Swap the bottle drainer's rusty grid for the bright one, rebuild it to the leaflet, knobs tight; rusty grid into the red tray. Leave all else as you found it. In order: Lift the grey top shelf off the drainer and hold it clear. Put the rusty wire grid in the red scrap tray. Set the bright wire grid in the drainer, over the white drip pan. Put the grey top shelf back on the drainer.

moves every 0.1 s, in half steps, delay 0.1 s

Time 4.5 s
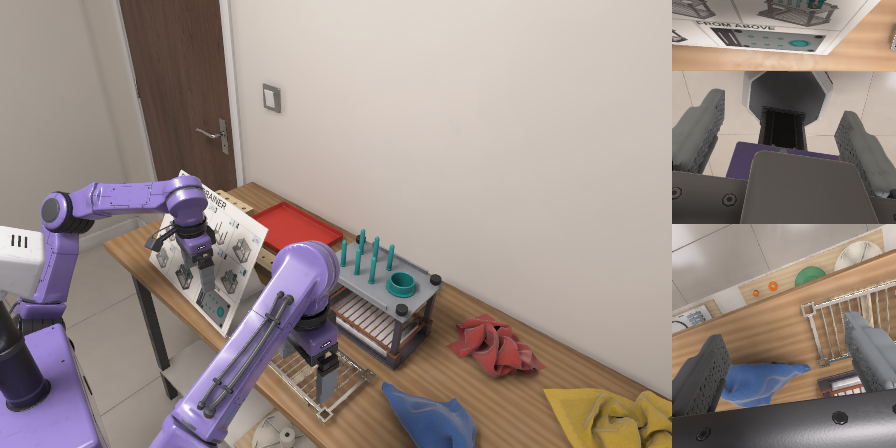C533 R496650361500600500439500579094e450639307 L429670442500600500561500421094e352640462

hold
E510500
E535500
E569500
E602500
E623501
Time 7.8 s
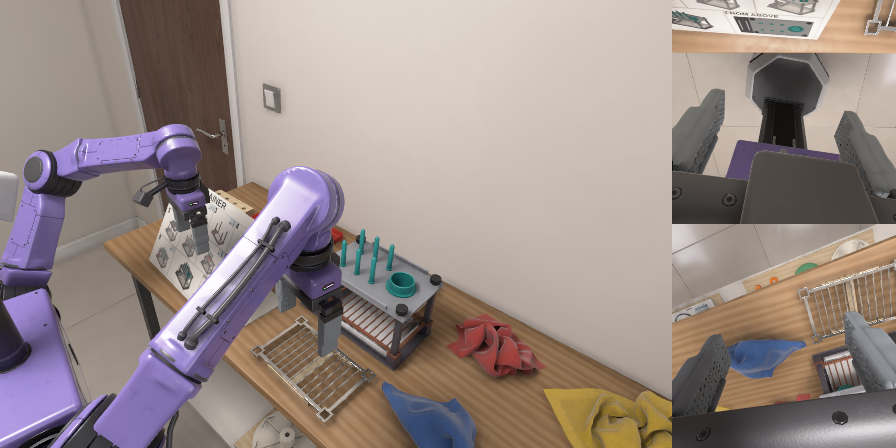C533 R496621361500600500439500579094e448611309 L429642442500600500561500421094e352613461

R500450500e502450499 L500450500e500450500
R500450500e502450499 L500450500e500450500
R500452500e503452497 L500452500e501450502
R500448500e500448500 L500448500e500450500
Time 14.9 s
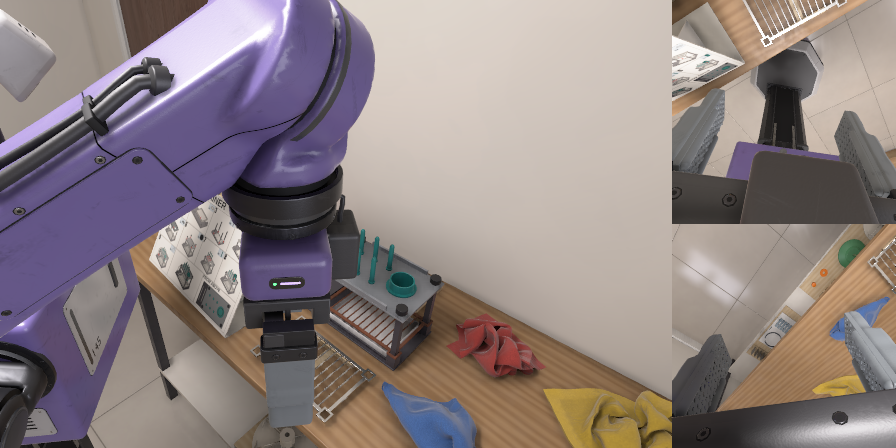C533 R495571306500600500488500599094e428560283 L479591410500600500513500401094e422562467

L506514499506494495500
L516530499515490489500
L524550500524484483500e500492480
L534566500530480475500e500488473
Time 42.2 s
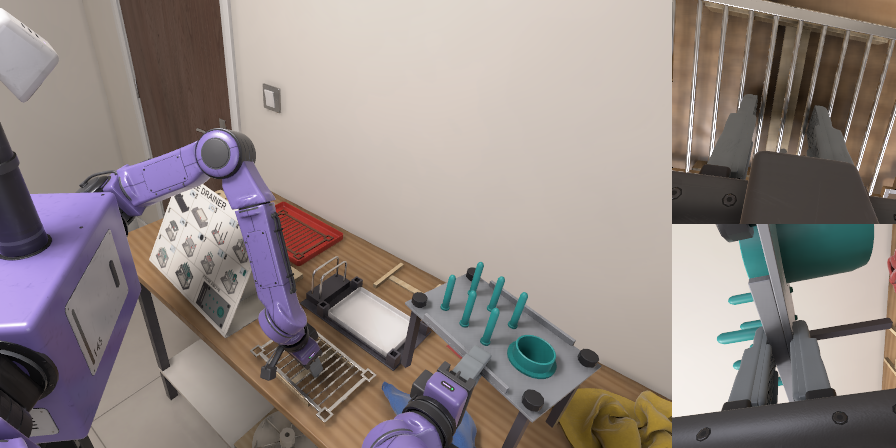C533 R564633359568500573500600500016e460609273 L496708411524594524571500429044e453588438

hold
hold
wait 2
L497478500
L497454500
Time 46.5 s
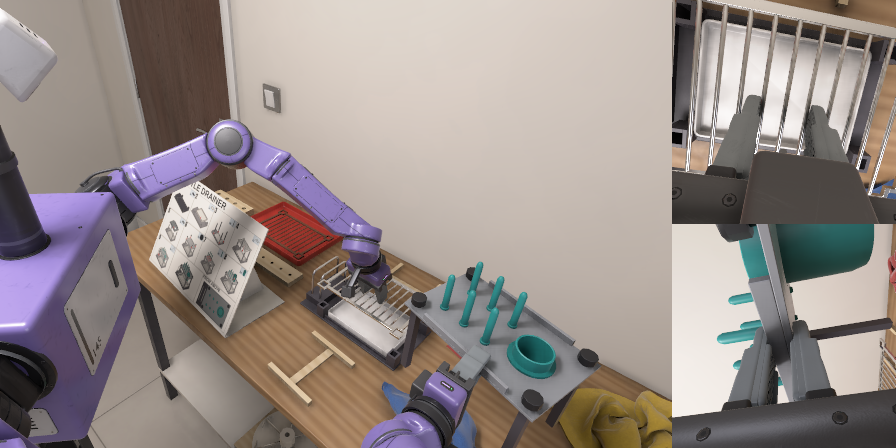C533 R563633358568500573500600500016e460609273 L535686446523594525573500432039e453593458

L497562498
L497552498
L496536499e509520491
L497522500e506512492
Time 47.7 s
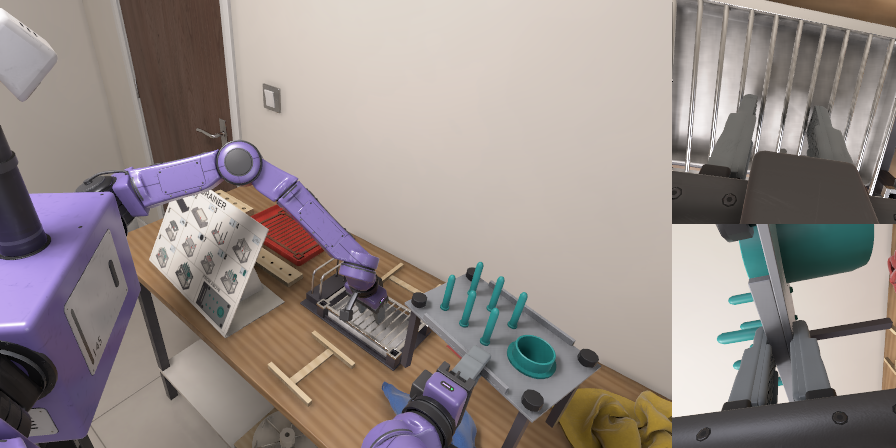C533 R564633358568500573500600500016e460609273 L535701446524594526573500432044e456601456

R492496511 L491446496
R485498524502498497500 L480436490502502497500
R477500542502496497500 L452436478507508493500
R469504557502492497500 L425446463510512490515
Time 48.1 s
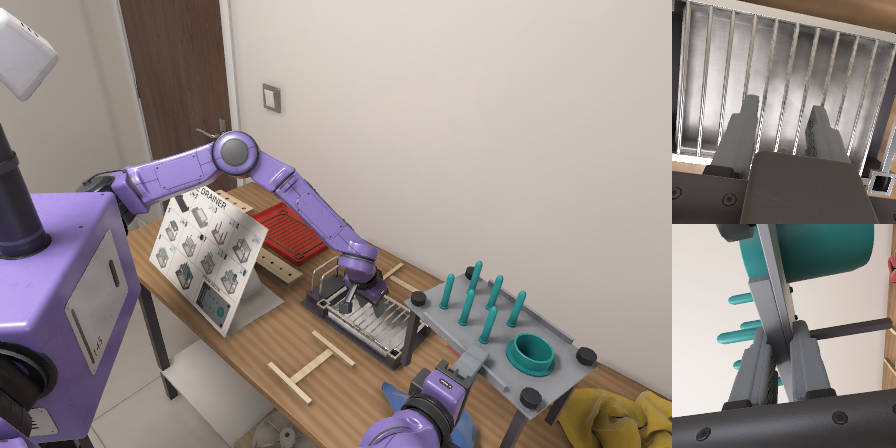C533 R563634360568500573500600500016e460609273 L534693445525594525573499431041e454596457

R460504572505492496500 L406452452512516487500e452404480
R454510585504490498500 L399456449511516485506e448406470
R451510595504490498500e521506530 L399456449513516485500
R450510597502488497500e523496536 L397458448512516487506
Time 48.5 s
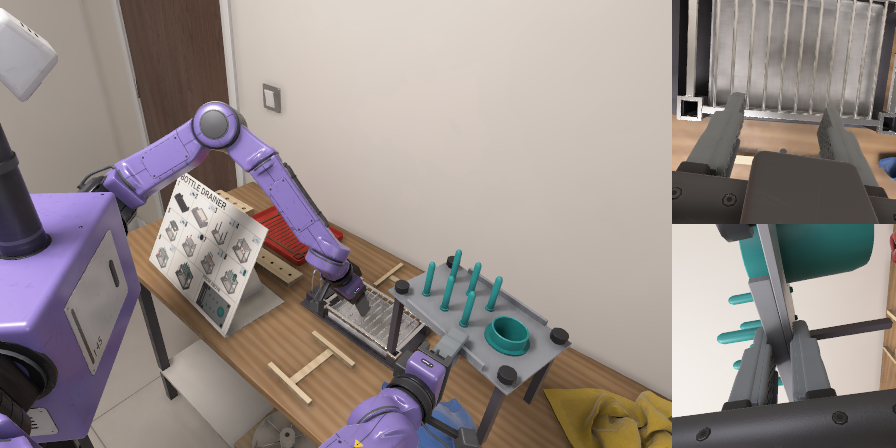C533 R558635372565500576500600500016e462612275 L520684438534589529567498425062e446580455

R449510599504490495500e524496539 L399458449512516487500
R450510597502490497500e524500542 L399458449512518487506
R449512599504490498500e525500548 L398458446513518485500
R449512599504488498500e524502549 L398456446513518485506
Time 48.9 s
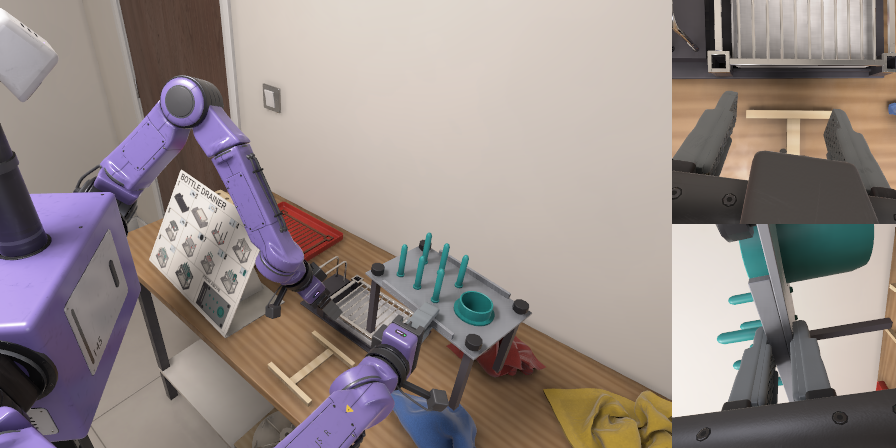C533 R550638389561500579500600500016e467611283 L502677429545584531558498419074e436566447

R450512597502488497500e525504555 L398456446512516484500
R451512595502488497500e522504555 L405460451511514485500
R452512591502490497500e519504553 L433474466507510490500
R454514588504490498500e517508554
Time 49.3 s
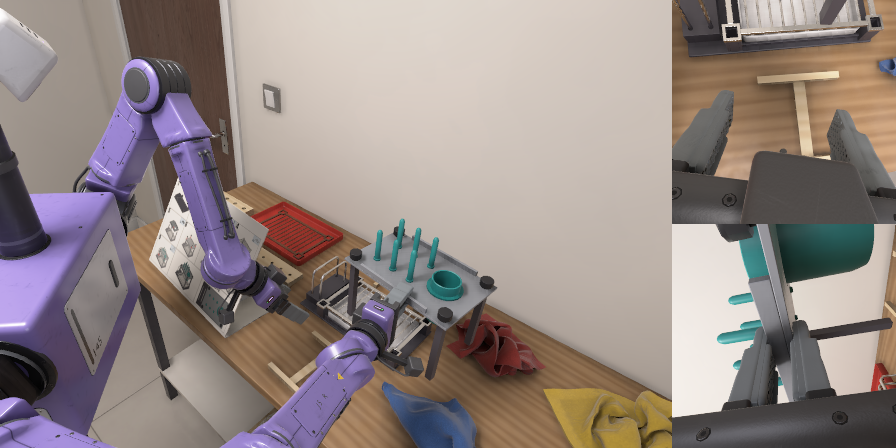C533 R541641406556500583500600499016e471611293 L485669420556576531550499413080e425557439

R455520586503490500500e516514556 L492496494
R457528587504490498500e516522561
R462536576504492498500e513532557
R464540563504494498500e509534546
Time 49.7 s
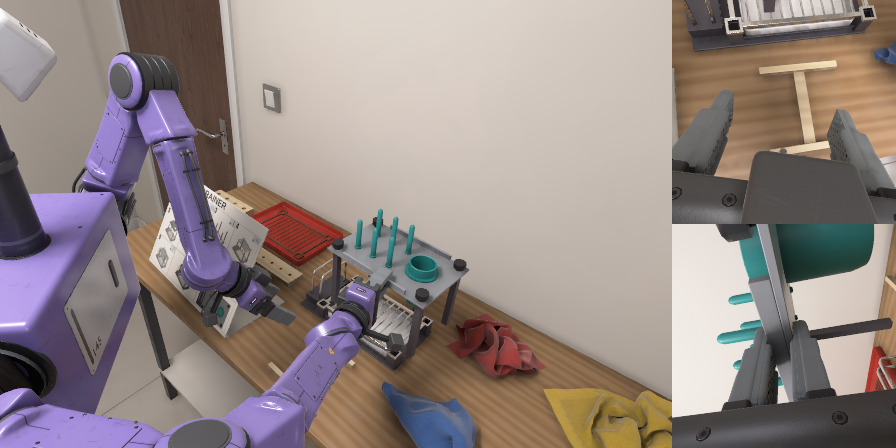C533 R534646421551501586500600499016e474612303 L481668418558575531548499412080e422556437

R474536543504494498500e505534531
R482528529e502526521
R489512515504498498500e502520511
Re501510506
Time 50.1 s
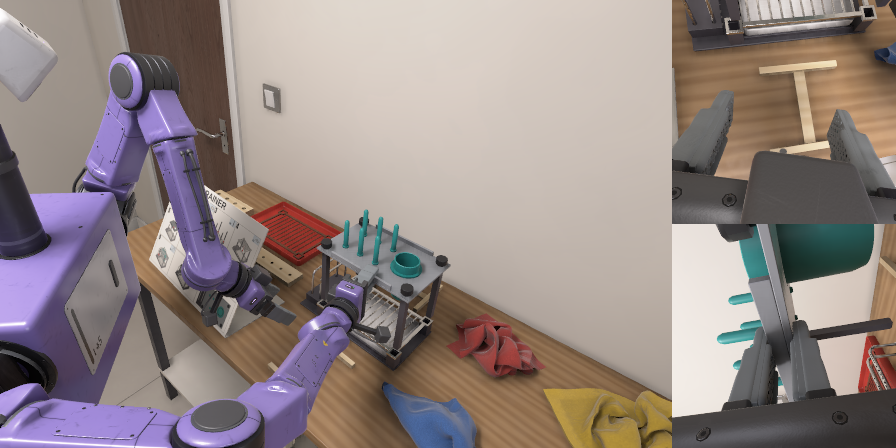C533 R529653431547500588500600500016e476617311 L481668418558575531548499412080e422556437

hold
L497500500
hold
R498494499
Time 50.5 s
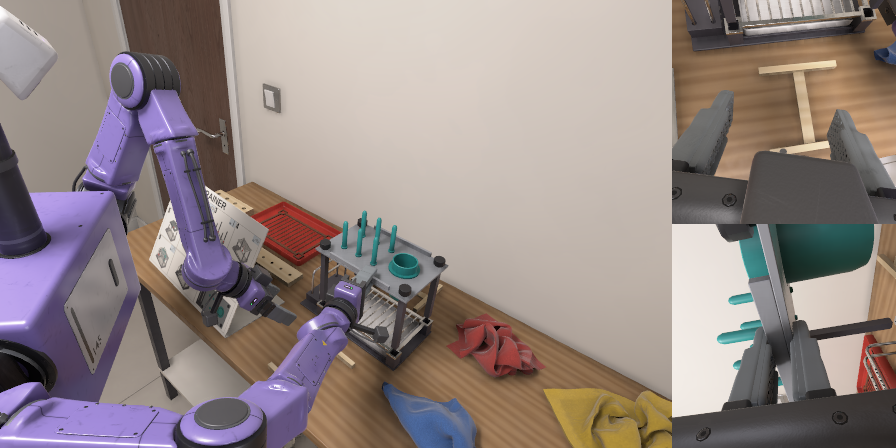C533 R529654432548501588500600499016e476617312 L481668418558575531548499412080e422555437

hold
R500494497 L500498497
L498498496
hold
hold
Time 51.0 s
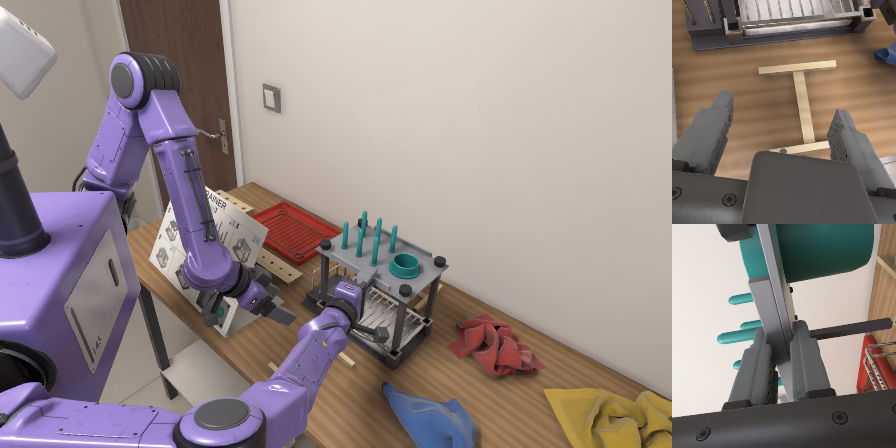C533 R529654431548501588500600499016e476617312 L481668418558575531548499412080e422555437

hold
R498496499
R496500499
R496504499
R496508499
R496510499
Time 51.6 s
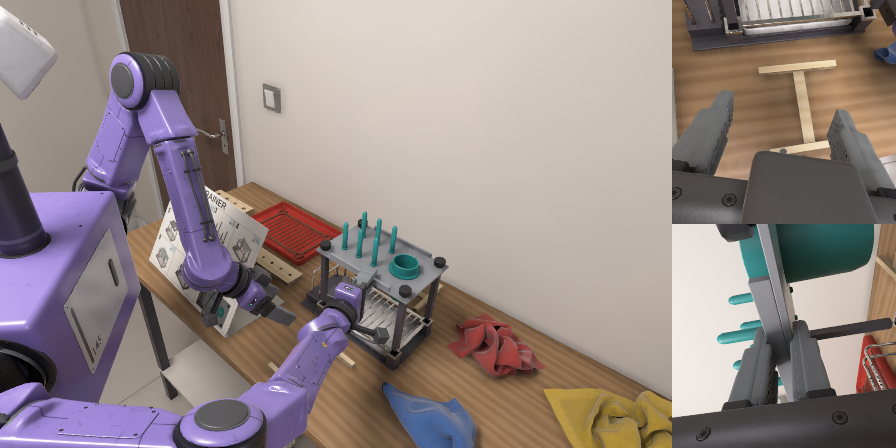C533 R529654431548501588500600499016e476618312 L481668418558575531548499412080e422555437

R496510499
R496508499
R496508499
R498508499
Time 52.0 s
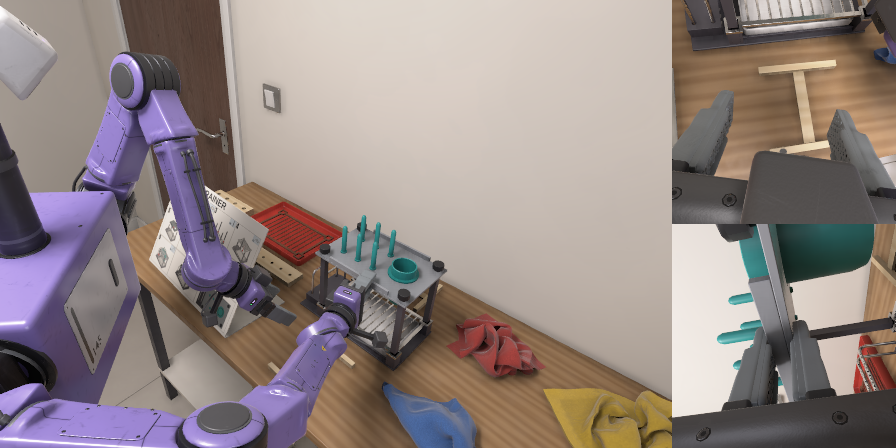C533 R528657431548501588500600499016e476619312 L481668418558575531548499412080e422555437

R498510499
R498510499
R497510500
R497510500503500500500
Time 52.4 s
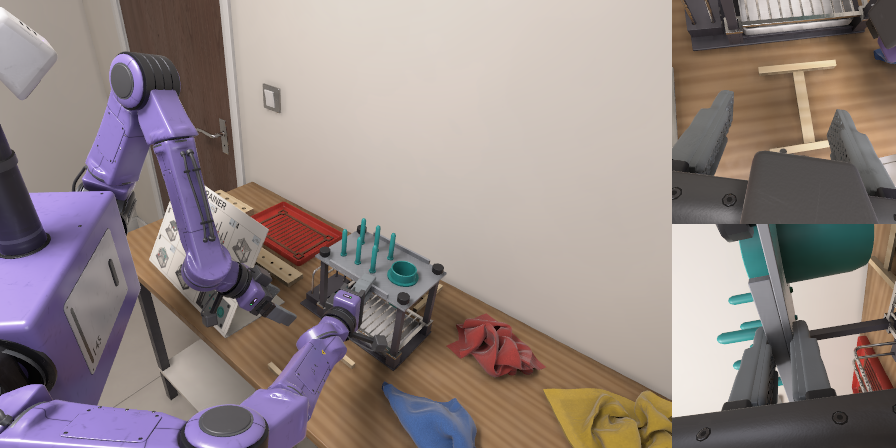C533 R528659431548500588500600500016e476622312 L481668418558575531548499412080e422555437

R496508499
R497508498
R497510498
R498510499
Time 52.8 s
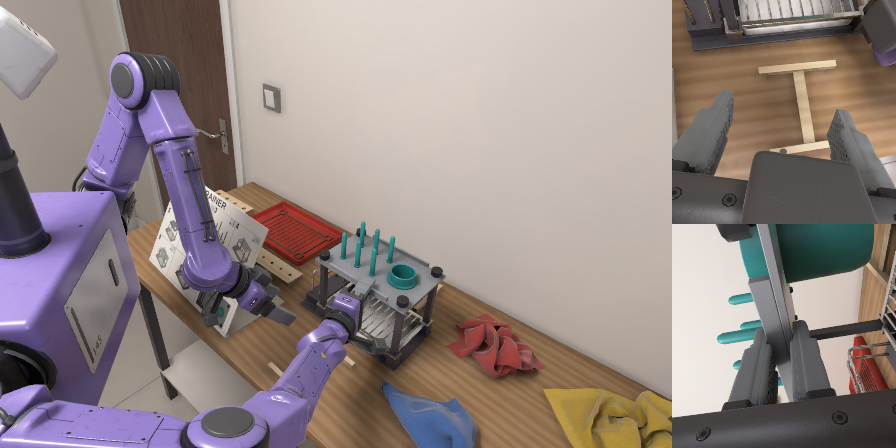C533 R528662431548500588500600500016e476623313 L481668418558575531548499412080e422555437

R497510500
R496508499
R497510498
R497510498
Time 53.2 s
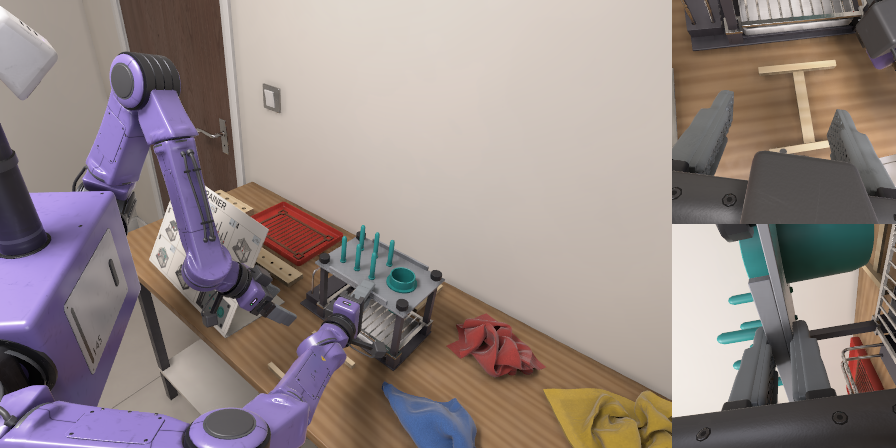C533 R528664431548500588500600499016e476625314 L481668418558575531548499412080e422555437

R497510498
R496506499
hold
hold
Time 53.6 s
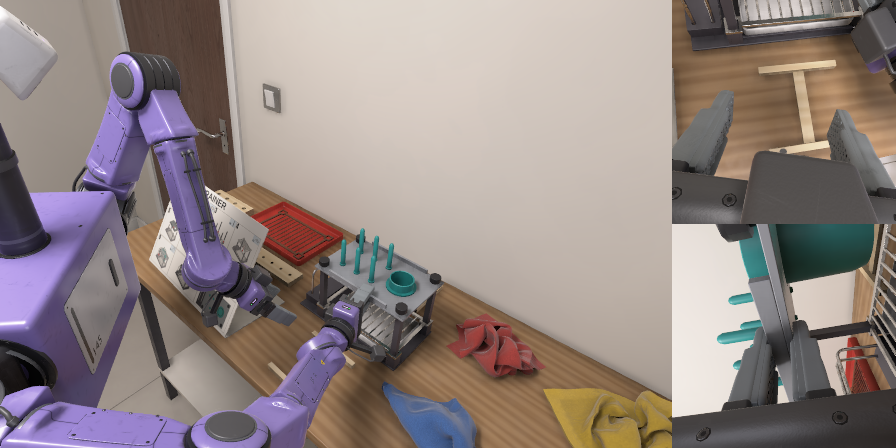C533 R528667431548500588500600500016e476627314 L481668418558575531548499412080e422555437

R497498500
hold
hold
R497498500499500502527 L489476495500500500504e493500534
R495498496 L481454492500500500509e486498564
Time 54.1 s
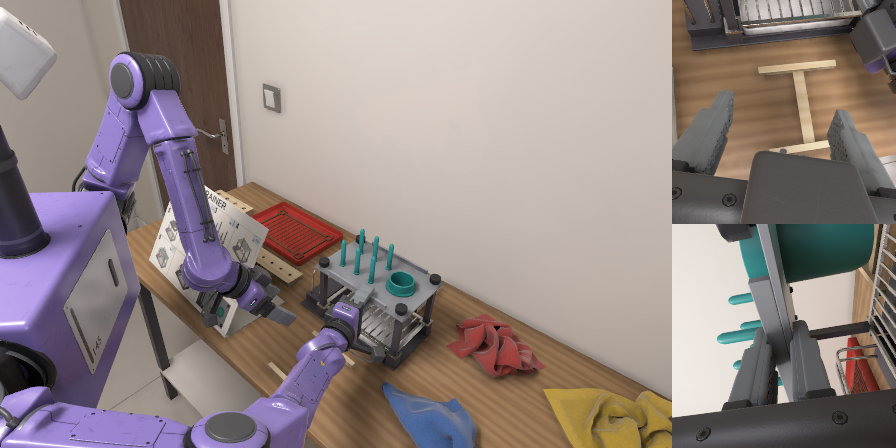C533 R528667431548500588500600500022e476627314 L481668418558575531548499412080e422555437

R488502476 L475436487500500500500e482498583
R476500455 L474434488500500500505e484502580
R468498438 L475434487e486506574
R464492430 L476438485e489510566
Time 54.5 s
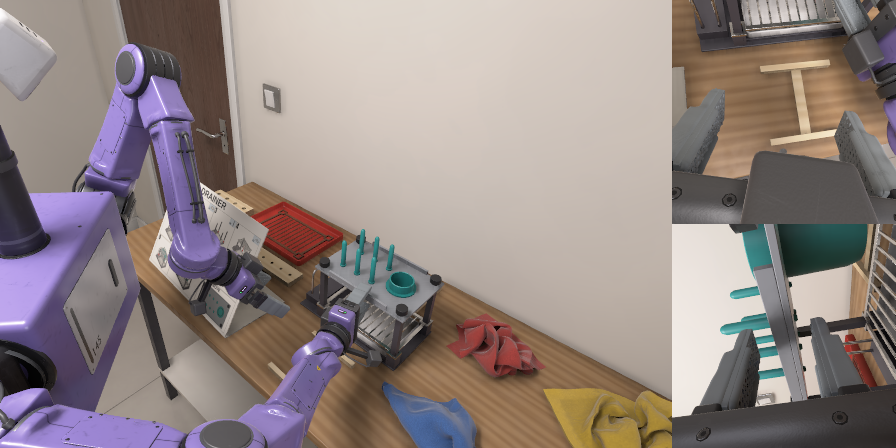C533 R526667427548501588499600499043e475626310 L477657416558575531547499412094e420555449

R457482422 L483456490e494508543
R452472413500500500540 Le499506522
R448462408500500500540
R451462410500500500529
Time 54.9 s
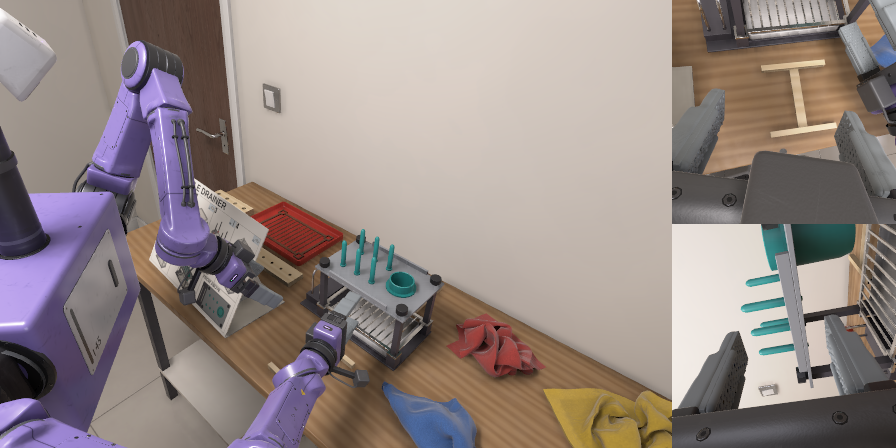C533 R518663413548501588499600499080e473622296 L474650414558575531547499412094e418556458

R466472438 L501500498
R482486470
hold
hold
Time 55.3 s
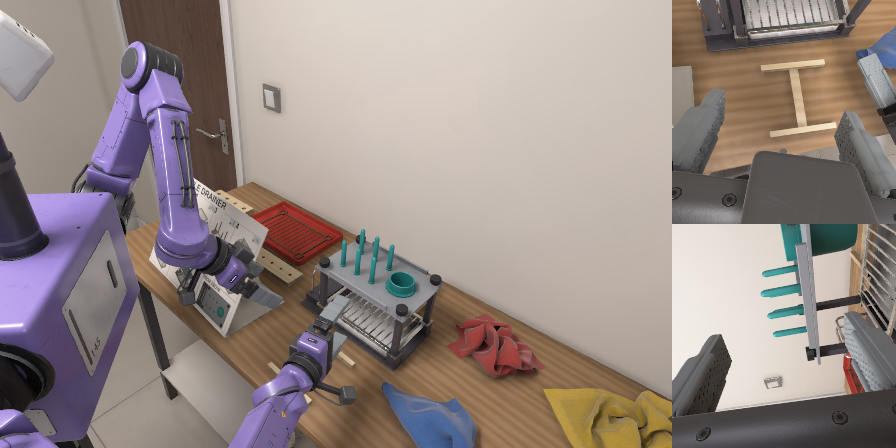C533 R512659402548501588499600499094e468618284 L474650414558575531548500412094e418556458

hold
hold
hold
R500502497
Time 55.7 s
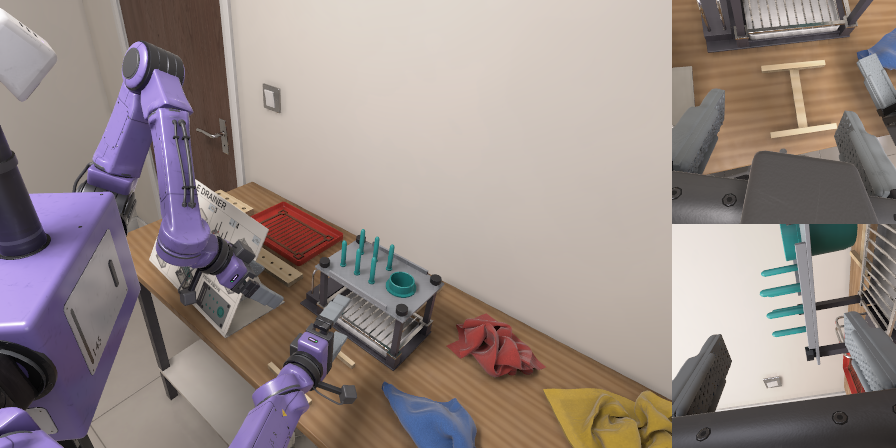C533 R513659403548501588499600499094e468618284 L474650414558575531548499412094e418556458

R501504498
hold
hold
hold
